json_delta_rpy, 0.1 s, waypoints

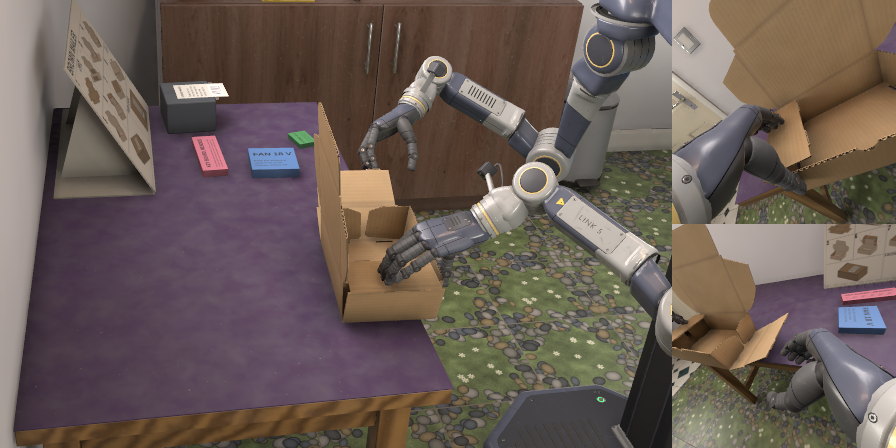R 473 -278 70, 4 76 -64, 100 -3 2, 61, tips 15 9 124, 21 85 125, 4 84 125, -12 85 122, -28 87 109. L 541 112 75, 30 -7 -95, -95 -5 -29, 96, tips 15 9 124, 21 -102 125, 4 -102 125, -12 -102 121, -28 -101 104. Base. Camera 968 1250 876, -21 -83 -51, -98 21 7

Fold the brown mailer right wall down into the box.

{"right": {"position": {"x": 4.1, "y": 26.0, "z": -15.1}, "rotation": {"roll": -3.1, "pitch": -8.0, "yaw": 7.8}, "thumb": {"thumb_x": 0.0, "thumb_y": 0.3, "thumb_z": 0.0}, "index": {"index_x": 0.0, "index_y": -0.1, "index_z": 0.0}, "ring": {"ring_x": 0.0, "ring_y": 0.2, "ring_z": 0.0}, "little": {"little_x": 0.1, "little_y": 0.2, "little_z": 0.4}}, "left": {"position": {"x": -2.8, "y": 0.9, "z": -15.4}, "rotation": {"roll": -0.8, "pitch": 3.5, "yaw": 0.3}, "grip": 0.83, "thumb": {"thumb_x": 0.9, "thumb_y": -2.1, "thumb_z": 1.0}, "index": {"index_x": 0.1, "index_y": 0.2, "index_z": 0.1}, "middle": {"middle_x": -0.4, "middle_y": 23.7, "middle_z": 1.1}, "ring": {"ring_x": 0.0, "ring_y": -0.2, "ring_z": 0.0}, "little": {"little_x": 0.0, "little_y": -0.1, "little_z": 0.0}}, "base": {"forward": 0.0, "left": 0.1, "turn_left": 0.0}}
